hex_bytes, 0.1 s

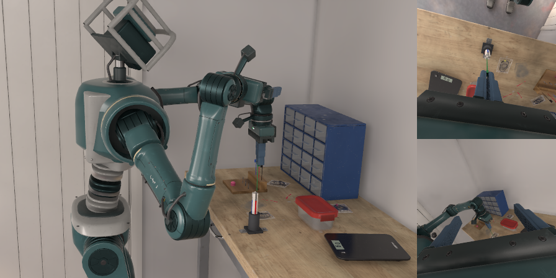R 118 175 1226, 45 7 89, 88 15 -46, 110. L 178 458 1527, 3 100 1, -25 0 97, 3. Base. Camera 1576, 1 25 97, 100 -3 0

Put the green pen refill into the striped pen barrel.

8008008008008008000007FC7F581D800800800FF5800800800
